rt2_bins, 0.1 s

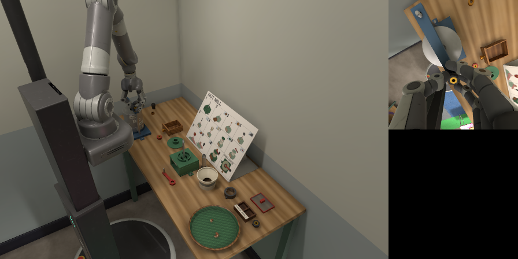R 381 303 1007, 0 0 -100, 78 -62 0, 18, tips 0 -20 173, 30 -8 171, 0 21 179, -30 13 178. Camera -253 -949 1863, 52 61 -60, 76 -65 -1

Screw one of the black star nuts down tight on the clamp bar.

0 128 128 128 128 128 114 249 128 128 128 128 128 128 128 128 128 128 128 128
